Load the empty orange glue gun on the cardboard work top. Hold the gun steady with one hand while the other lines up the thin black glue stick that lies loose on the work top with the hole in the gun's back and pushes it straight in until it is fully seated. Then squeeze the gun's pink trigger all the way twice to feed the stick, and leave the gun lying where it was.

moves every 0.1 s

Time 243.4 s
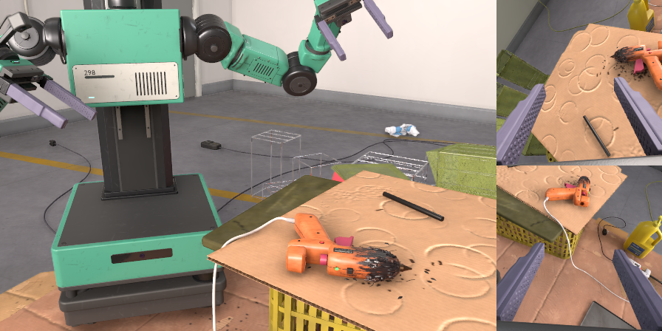C519 R433543433582553480482492402080e349561483 L555516463529557423410543498080e535541551

R501501499 L501502499500500500460
L502505500500499501460
L506511499501498502460
R502502499 L511522499502495505486
L517533500503492507500
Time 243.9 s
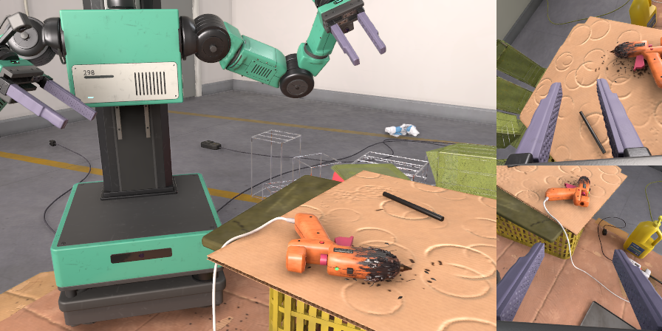C519 R433543433582553480482492402080e349561482 L558522464530560426408539494037e534543552

L521542501503490509500
L523548501504489510500
L523550502504488511500
L523550502504488511500
L523549502504488511500
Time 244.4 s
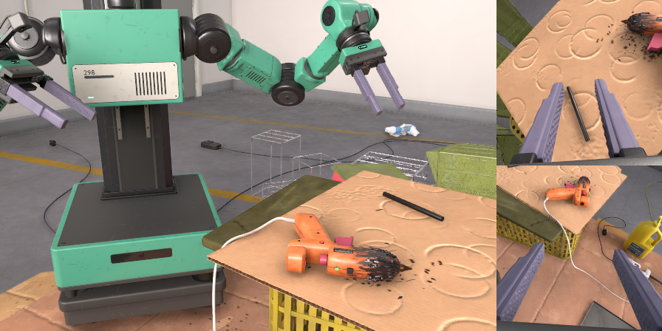C519 R433543433582553480482492402080e349561483 L571548464532571437405521476036e530549555

L523550502505488511500
L523550502505488511500
L523549502504488511500
L521547501503489510500
L519543501503490509500
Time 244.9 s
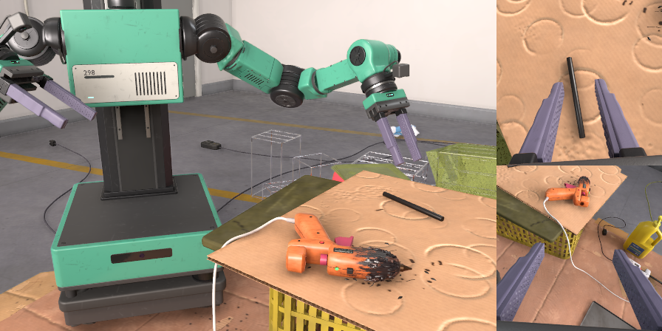C519 R433543433582553480482492402080e349561483 L582575466528582450410504456036e530550553

L515533501503491507500
L510521500502494504500
L506512499501497502500
hold
hold
hold
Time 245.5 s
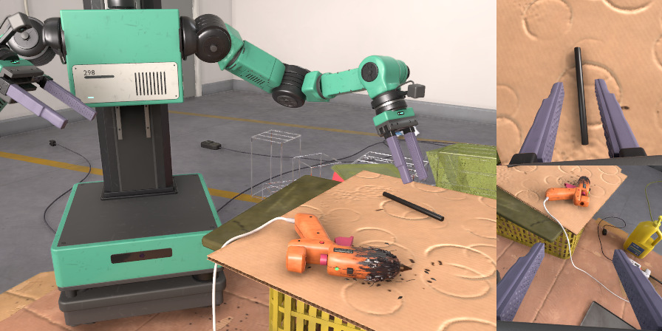C519 R433543433582553480482492402080e349561483 L586582466527585454414500450036e531550550

L501502500
L501503499
L503507495
L506512490
L511519483
L514524478
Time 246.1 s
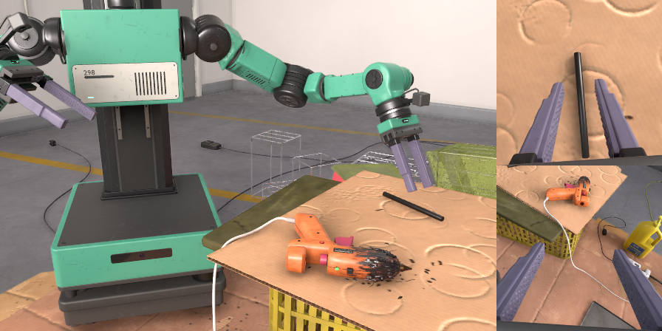C519 R433543433582553480482492402080e349561483 L589587462527585454414500450036e533549547

L512523480
L509519485
L506515490
L503512495
L502508498
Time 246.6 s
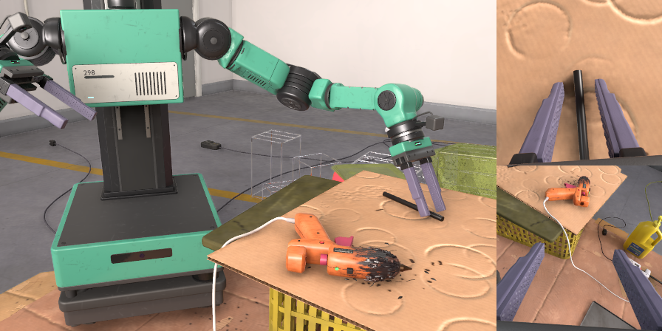C519 R433543433582553480482492402080e349561483 L593596455527585454414500450036e534549539

hold
L501502499
L501502499500500500464
L501502499
hold
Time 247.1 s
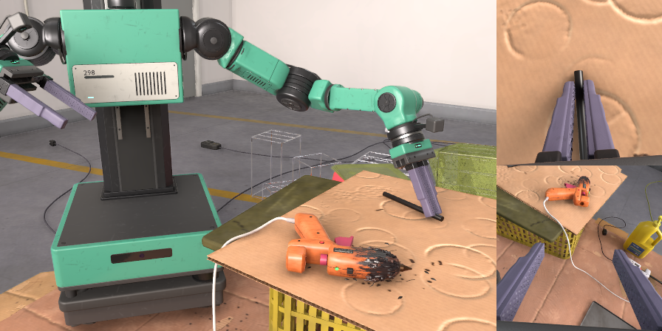C519 R433543433582553480482492402080e349561483 L593596455527585454414500449010e534550539

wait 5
L502503499
L502504499
L502504499
hold
hold
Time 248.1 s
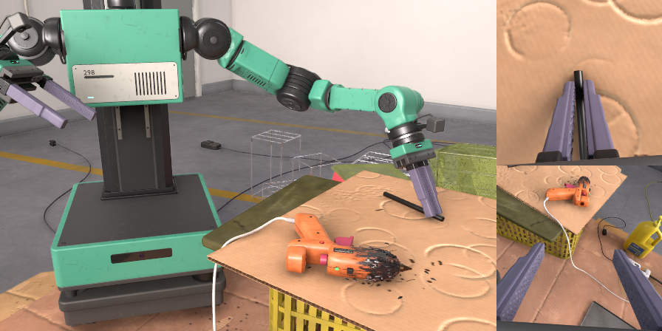C519 R433543433582553480482492402080e349561483 L593596454527585454414500450009e534549539

R504502500501501501464 L501498499
R509504502502502501500 L500491499
R515507504502504501500 L494479497499499501500
R521510506504506501500 L484473494499498502500
R527512509505507502500 L470478490498497504500
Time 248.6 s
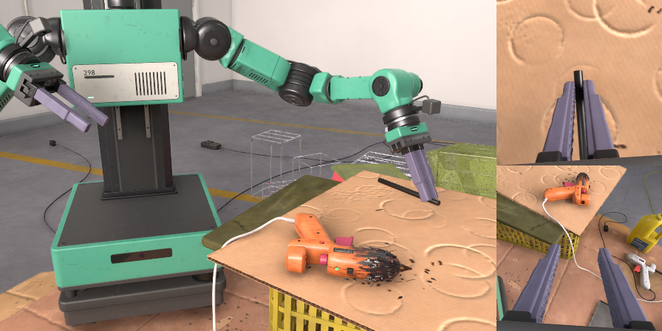C519 R440546436580556477474496403044e350562481 L588586453527584453415498448009e535547541

R532514510506508502500 L458487487497496505500
R535516511507509502500e520505488 L453493485496495505500e494508506
R536516511507510503500e526505487 L452496484496495506500e494510502
R536516511507510503500e529504487 L451497485496495506500
R535516511507510503500e531504489 L451496485496495506500
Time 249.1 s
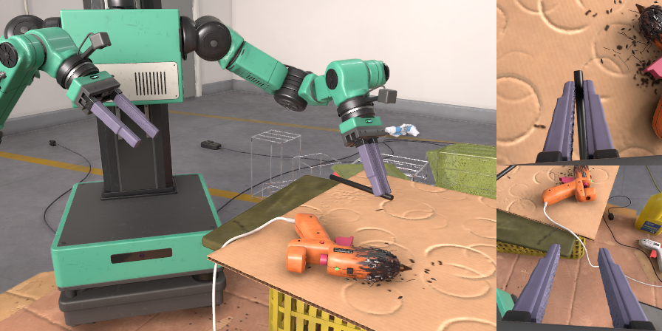C519 R459554442572563470458506410044e363564474 L561581445524583450421487440009e533550543

R535516511507510503500e533504490 L451496484496495506500
R535516512506510503500e535504493 L451496484496495505500
R535517512506510503500 L451496484496495505500
R535516512507509502500 L451495484496495506500
R533516510507509502500 L452495485496495506500
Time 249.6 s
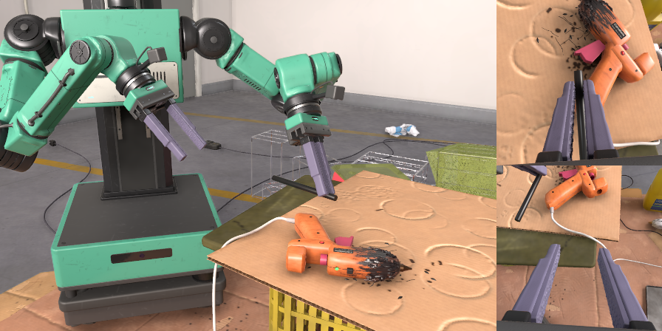C519 R479562448563570466441514420044e383565471 L534578437522581446430475433009e531554537

R530515509506508502500e526492493 L452496485496495505500
R524514505504505502500e515488488 L456496486497495505500
R518515500502503501500e508490490 L461496488497496505500
R515515498502502500500e504495495 L472498491497497503500
R513514496e502495496 L484500494498498502500
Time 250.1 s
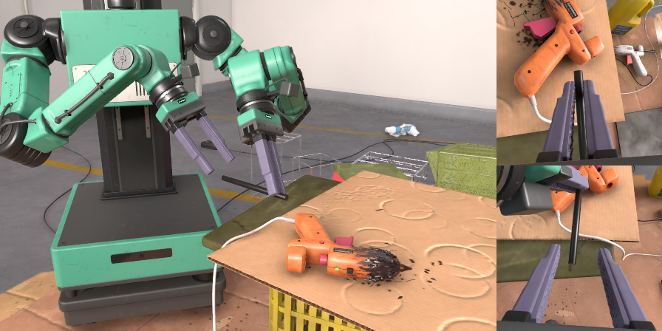C519 R490570449559573465435517426044e392561467 L513575431521579443437466430009e527560525

R512514494e500493494 L493501497
R510514493e500495496
R508512495
R506509496
hold
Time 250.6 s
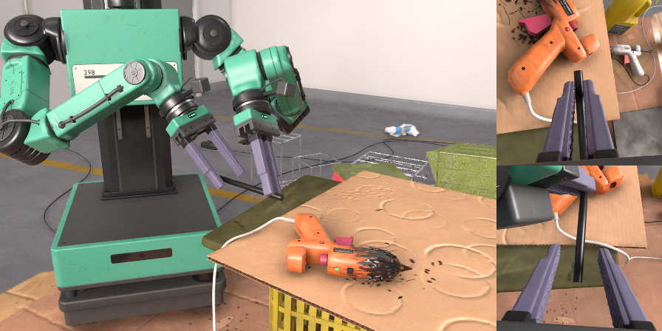C519 R494575446559573465435518426044e393560466 L512575430520579443438465430009e526560524

R502502499
hold
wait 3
R501503500
hold
hold
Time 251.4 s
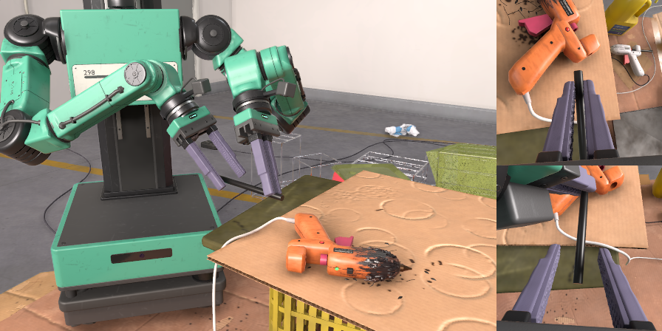C519 R494575446559573465435518426044e393560466 L512575430520579443438465430009e526560525

R501502499
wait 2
R501501500500500500460
R501501500500500500460
R501502500500500501460
R500502499500500501468
hold
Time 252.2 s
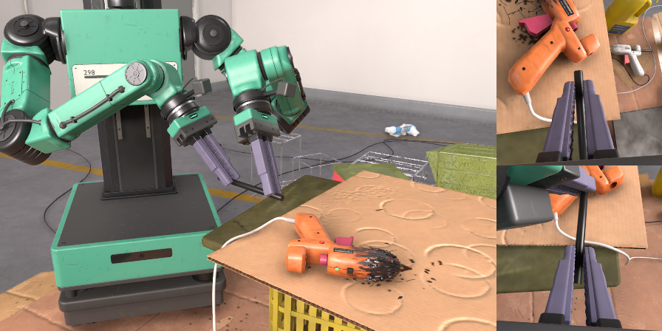C519 R494575446558573465434517426010e393560466 L512575430520579443438465430010e526560525

hold
R501502500500500500500 L501501500500500500540
L501502500500500500540
L500502500500500500540
L500502500501500500540
hold
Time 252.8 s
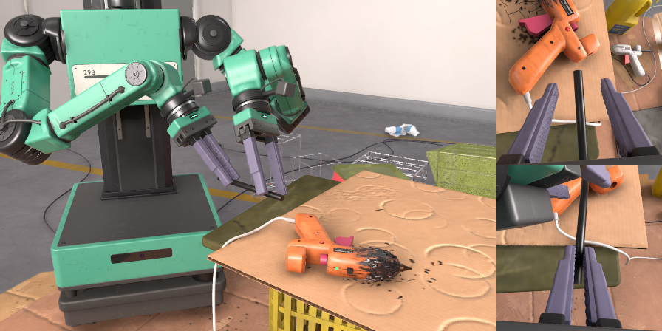C519 R494575446558573465435517426010e393560466 L512575431521580443438466430049e526560524

L501502499
hold
hold
R500502497500499500500 L501499501
R498503494498497501500 L503494502
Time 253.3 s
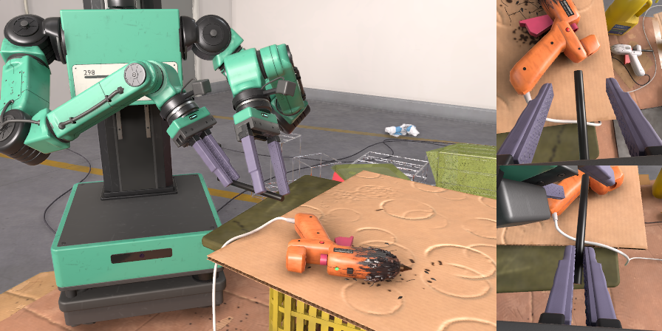C519 R494576446559573466436517425010e393560466 L512574431521580443438466430061e526560524

R496504488496494502500 L506492502500503499500
R493506480494491503500 L510493502500507496500
R491507474492487504500 L513498501501510494500
R489509471491485505500 L513504498502513493500
R489509470491485505500 L513509496502515492500e505495509
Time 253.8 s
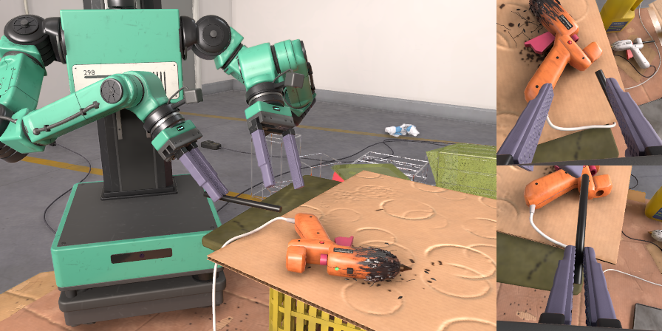C519 R489579433561573469453501412010e386557462 L518572431518579441423474442061e530556527

R488509469491485504500 L514511497501515492500
R489509470490485504500 L514511497501515492500
R490509473491487504500 L513511496501515492500
R492507478493490504500 L513511496501514492500
R494505485495493503500 L513512497502514492500
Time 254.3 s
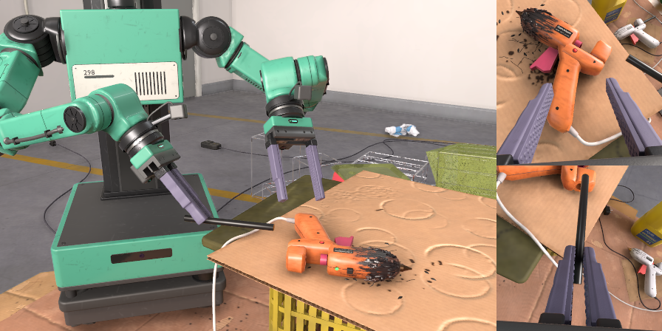C519 R483582419562573472476484404010e380553460 L525577429513578439407489466061e532553533

R497504492497496501500 L513511497502514492500
L511510497501513493500
L509508498501510495500
L506506499500506496500
L503504499500503498500
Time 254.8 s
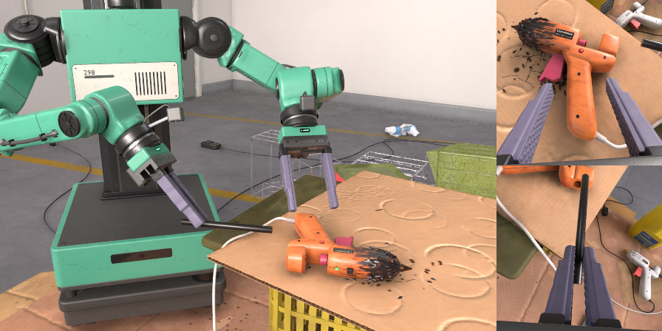C519 R483582418563573472478483404010e380553459 L529581428510578438401500484061e534550535

hold
hold
L501502500500500500500
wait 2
R501506500 L501507498
R502513500 L501513496
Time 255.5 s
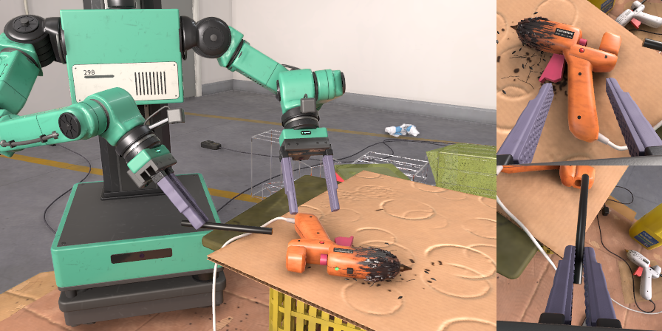C519 R483584418563573472478483404010e380553460 L530583428510578438401500484061e534550535

R502521499 L502520494
R502525499 L502524493
R504520499 L502523494
R507514498 L502518497
R508507498 L501514499
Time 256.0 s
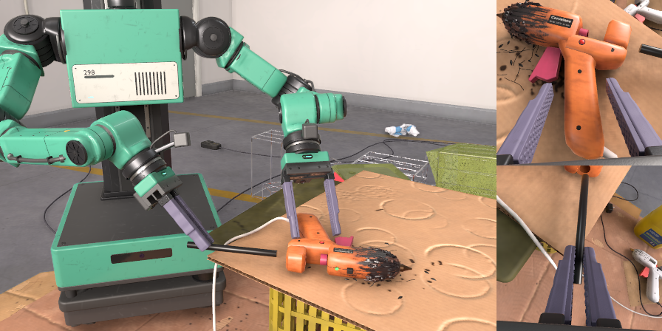C519 R485593418563573473478483404010e382556462 L530593425510578438401500484061e531554534

R507503498 L500512499
R505501499
L501504500
hold
L501502500500500500460
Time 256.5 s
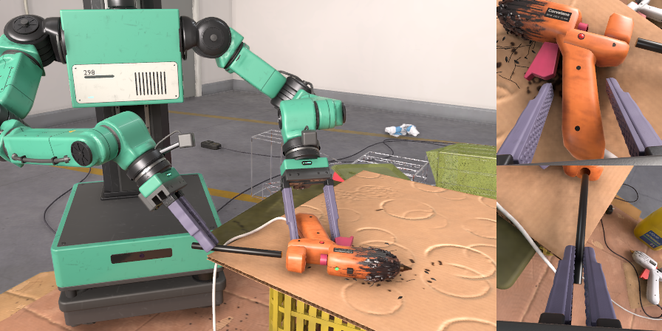C519 R486593417563573472478483404010e383555461 L530595425510578438401500484061e531555534

L501501500500500500460
L501501500500500500460
L500502499500500500460
L500502499500500500490
L501502499500500500490
L501502500500500500490
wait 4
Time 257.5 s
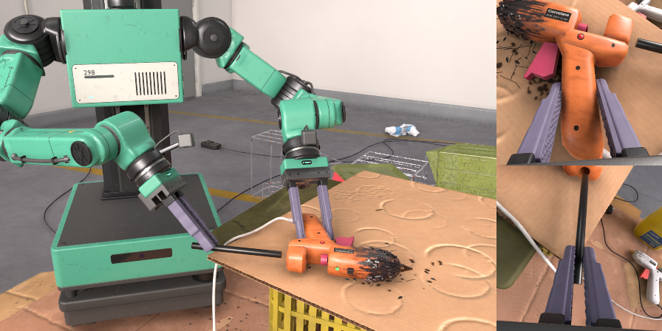C519 R486593417563573472478483404010e383555461 L530595425510577437401500484038e531555534

R503502499500499501500
R506502498
R508501498
R509501498
R511502497
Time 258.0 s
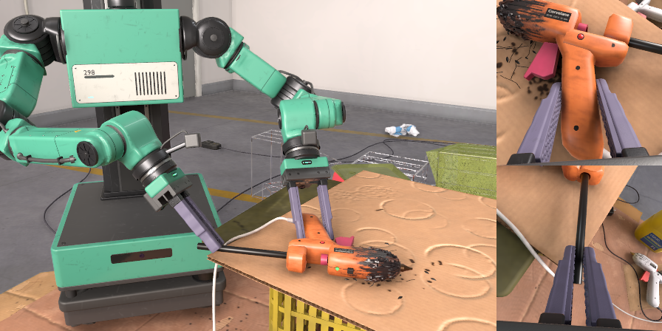C519 R489593417562573473479482404010e387555461 L530595425510577437401500484038e531555534

R514501497
R516501496
R518502496
R518502496
R517502495500500500500
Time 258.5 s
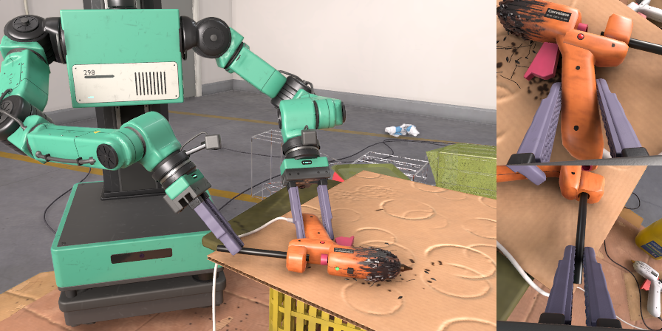C519 R498593415562574473479483404010e396552461 L530595425510577437401500484038e531555534

R515501496
R512501497
R510502497 L500502499501501500500
R508501498 L498502499501502500500
R507501498 L496503500500503501500
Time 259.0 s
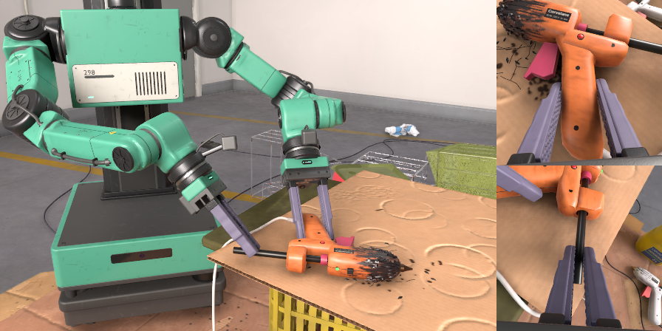C519 R504593413562574473479483404010e403550461 L530595425510578438401501485038e531555534

R507501498 L494503501500504501500
R508502498 L492502501501506501500
R509502498 L491502501501507501500
L490503501
hold
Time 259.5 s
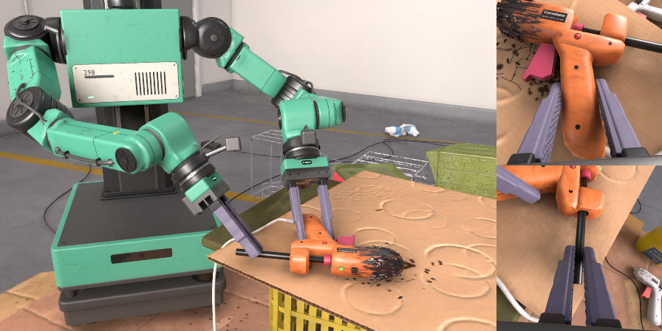C519 R505593413561574473479483404010e405548461 L530595425510577437401501485038e531554534

hold
R508500500 L489503502501508502500
R509500499 L488503502
R510500499 L487502502501508502500
R511500499 L486503501501509502500
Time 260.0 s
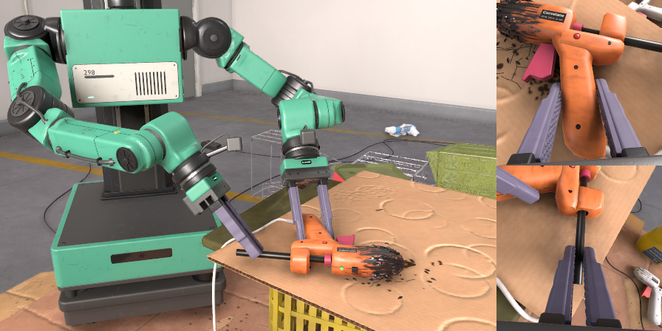C519 R505594413561575474480483404010e405548461 L530595425511577437401502485038e531554534

hold
hold
hold
R511499499 L485502502501511502500
R512499499 L484502502501512502500
L483502502501512503500
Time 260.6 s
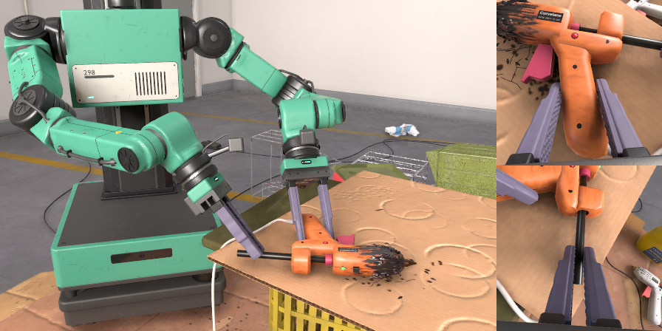C519 R505594412560575474480483404010e406548461 L530595426510577437401502487039e531554534

R513499499 L482502501500513503500
L482502501500513503500
R513498500 L481503502500513503500
R513498500
hold
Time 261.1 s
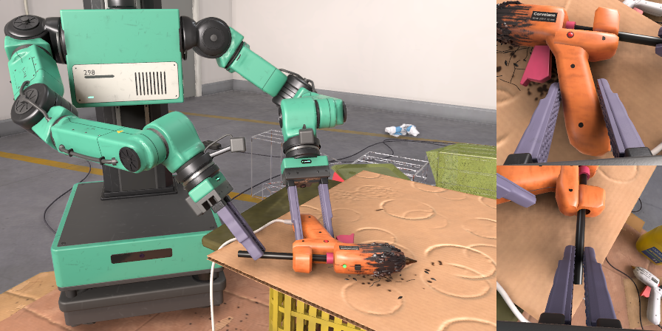C519 R506594412560576474480483404010e407547461 L530595426509578438401503490041e532553534

L482503501
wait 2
R509499501 L485503500500509504500
R506499502 L488503499500506504500
R504499502 L492503499500503503500
R502499502500499497500 L497503499499500503500
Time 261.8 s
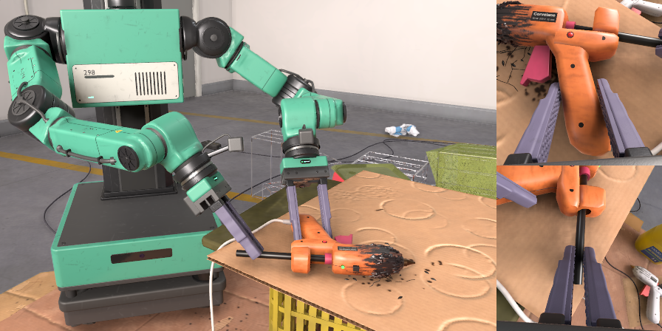C519 R505594412560575473479482404010e406548461 L529595426508578438401502490041e532554534

R500499503 L501503498499498502500
R498500503 L503503498500496501500
L504503498
hold
hold
hold
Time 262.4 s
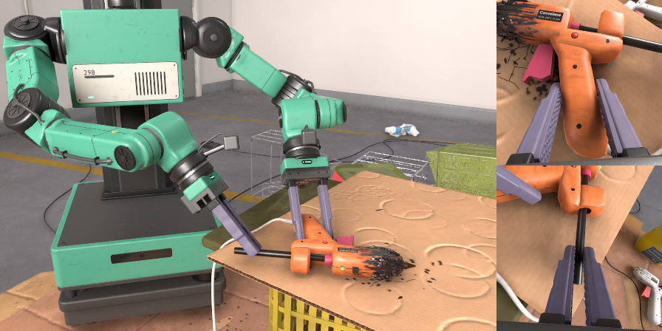C519 R504593413562574473479482404010e403549461 L530595425509578438401500486039e531554534

R497501501 L501502499500501500500
R493501502 L501502500500503500500
R490501502500500500500 L501502500500505500500
R488502502500501501500 L501502500499505500513
R489502502e487506500
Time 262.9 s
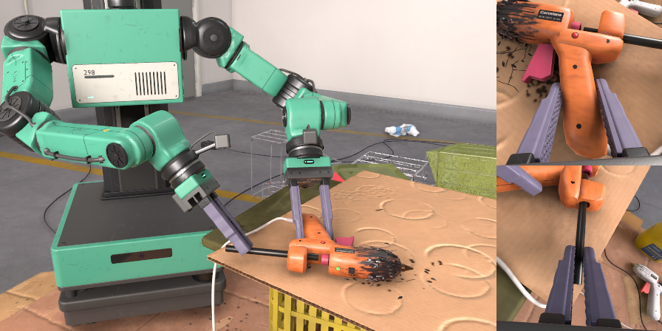C519 R500593414561574473479482404010e398551460 L530595425505578437400500492039e532553535

R491502502501500501500
L501497499
R499502500 L500490499500501500494
L498481495501502500500e503497493
L495475489502504500500
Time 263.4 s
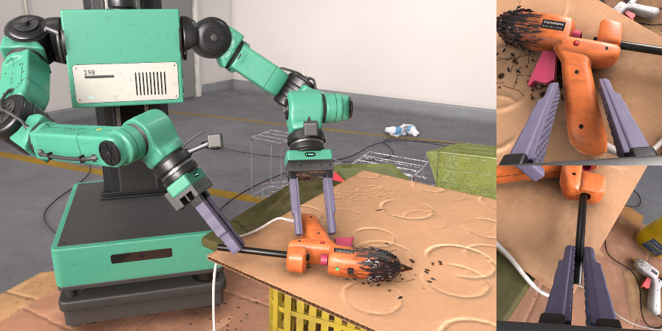C519 R497593415561575473479483404010e396552461 L530591425504578437400500494046e533552533

L489484475503509501500
L484495464503514500500
L482500462503515500500
L484500466503513500500
L489501476502509500500
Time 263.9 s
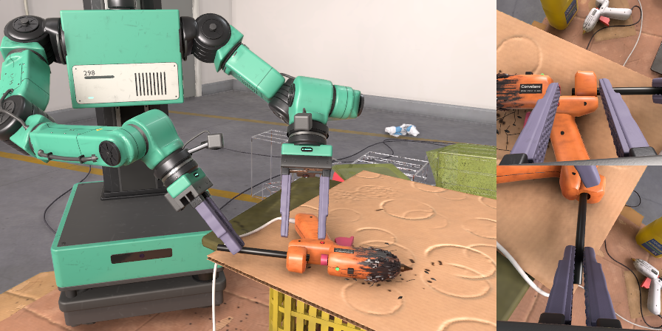C519 R497593415561575473479483404010e396552460 L521584408490582443401500517046e528553512

L494502486500506500500
L498502493500503500500
hold
hold
hold
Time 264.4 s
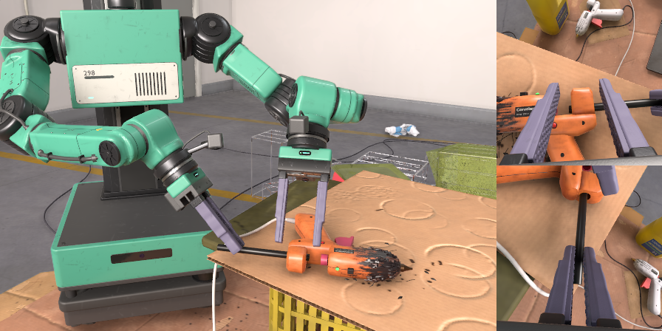C519 R497593415561575473479483404010e396552460 L520584404487582444403500522046e526552507

L500508500
L500513500
L500516499
L499517500
L500515500
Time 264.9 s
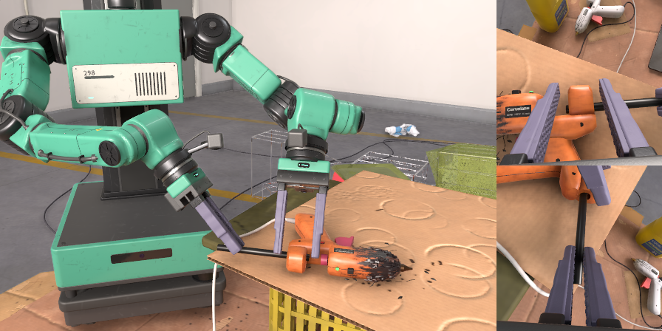C519 R497593415561575473479483404010e396552460 L519590404487582444403500522046e525554508

L501512499
hold
L500503500500499500500
hold
L501502500500500500460
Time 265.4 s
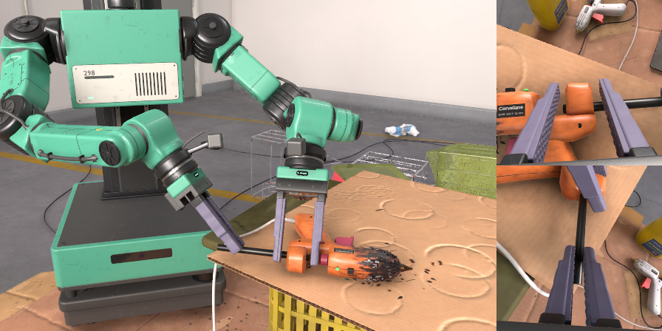C519 R497593415561575473479483404010e396552460 L519593404488582444402500521046e525555509

L501502499500500500460
L501502499500500500460
L500502499500500500463
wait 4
L501502500
hold
hold
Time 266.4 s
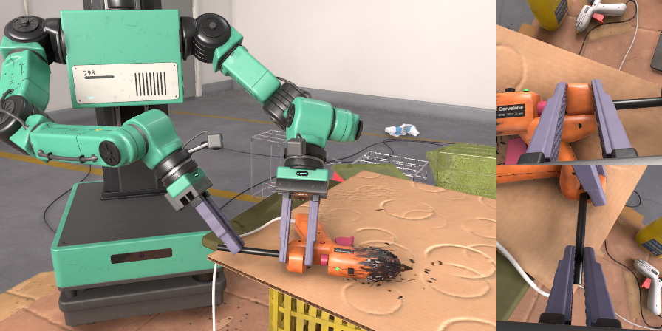C519 R497593415561575473479483404010e396552460 L519593404488582444402500522028e525555509

R505502498
R510502496
R512501495
R511502496
R511502497
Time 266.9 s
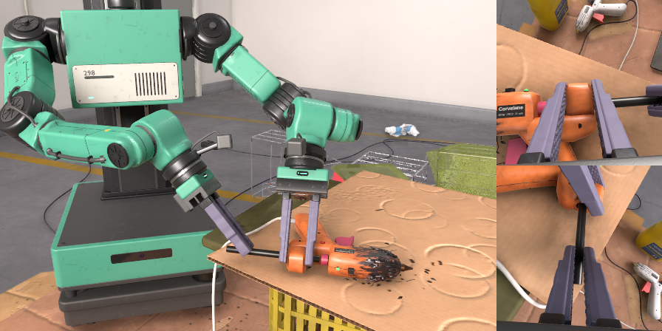C519 R502593414561575474479483404010e401550461 L519593404488582444402500521028e525555509

R510502498 L500502499
R507501498499500499500 L498502500500501501500
R504501499 L496501500500501503500
R505500499 L494501500501501504500
R507500499500500498500 L491502501501501504500
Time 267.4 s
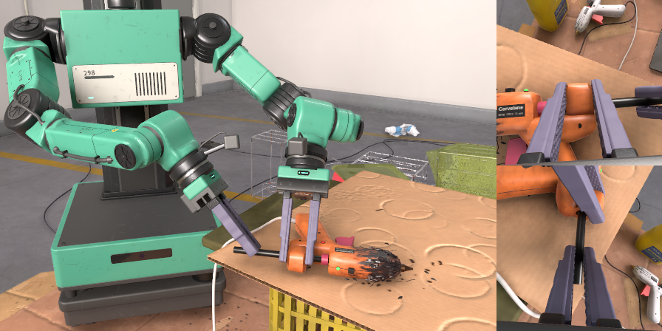C519 R504593413561575473479482404010e404549461 L519592404487582444402499522028e525555509

R509501500 L489502501501501505500
R510500500 L487502502502501506500
R512499500499500498500 L484502502502501507500
R513499500499500497500 L482503502502501507500
R514499500 L481502502503501508500
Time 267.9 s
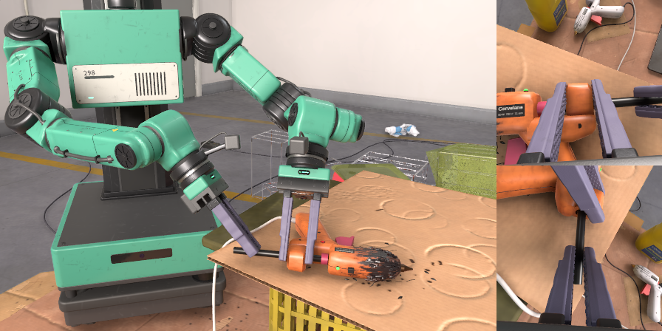C519 R504593413560575473479483404010e404549461 L519592404486581444402498521028e525555509

R515498500 L480502502
L480502502502502508500
hold
R516499500
R516499500499499495500
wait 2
R512499500499499496500 L486502501501502505500
R509500500499499497500 L491503501501501503500
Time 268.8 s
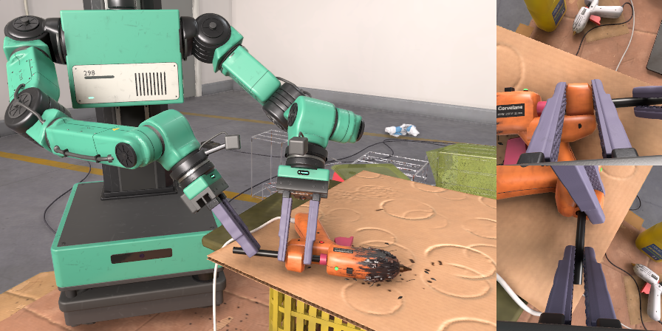C519 R504593413560575473478483404010e404549461 L519592404485581444402497522028e525555509

R506500500 L497503500501501500500
R503501500500500498521 L501503500500500498516e498501499
R502501499 L501502500
L501502500
R500503500500499500500
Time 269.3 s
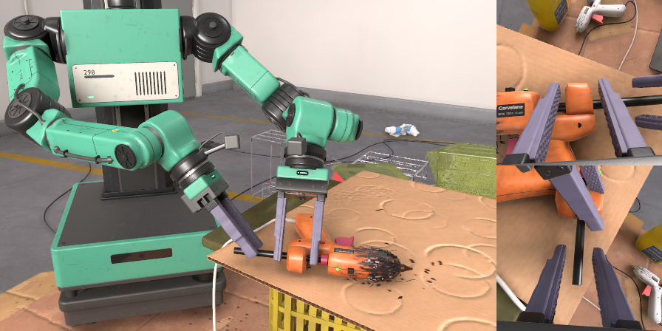C519 R504593413561574473478483404031e404549461 L519593404487582444402500521044e524555509

R500501500
R499496501 L501498499
R497490502500500500520 L501493500
R489481504 L503484502
R482473507 L507480506500500500536
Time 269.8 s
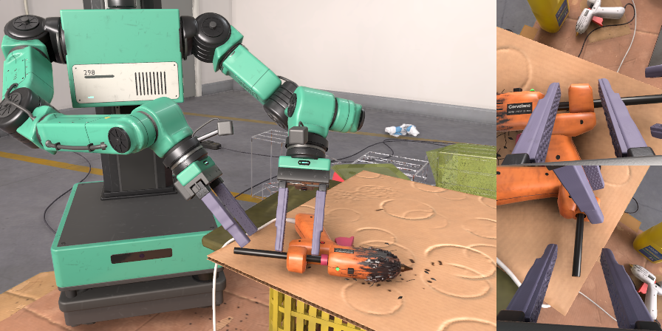C519 R500586415561574473479483404051e400549459 L520587405487582444402500521044e525554509

R476471508 L518488515499500500500
R475474507 L528499523
R481481505 L529503523498501501500
R489489503 L525504520
R495496501 L517504514499500500500
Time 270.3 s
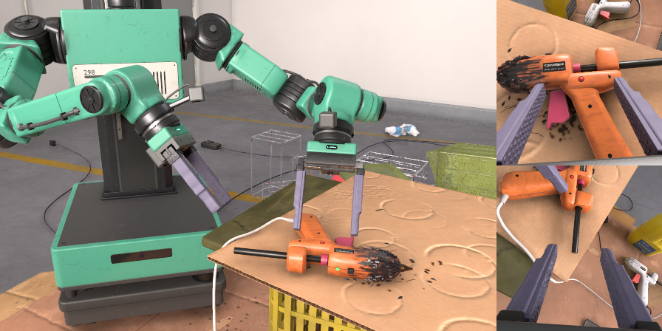C519 R490574418561574473479483404051e388548457 L533585416487580441402500522080e531552520

L510503508
L505503503
hold
hold
hold
L500507500
